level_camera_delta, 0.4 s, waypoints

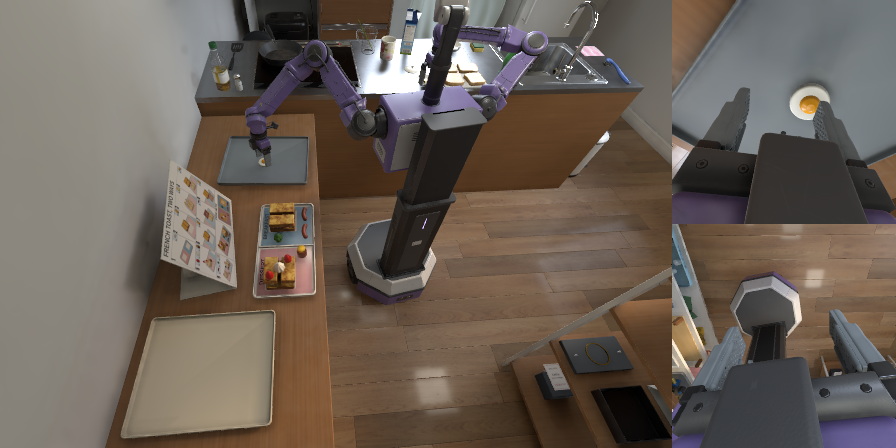R 457 765 1403, 0 100 0, 97 0 25, 94. L -304 972 1085, -1 100 -2, -61 1 79, 71. Base. Camera 1044, 2 80 60, 100 -2 0

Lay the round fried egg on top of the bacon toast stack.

R500500500 L490527543501512498500 B500500500
